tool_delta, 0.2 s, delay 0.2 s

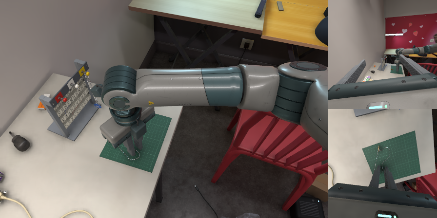R -83 617 313, 0 100 1, 70 -1 72, 16. L -323 247 -112, 10 7 99, 99 -12 -9, 128. Camera 640, 0 81 59, 100 0 0

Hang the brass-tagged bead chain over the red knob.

R498502509501500500500 L500500500500500500500
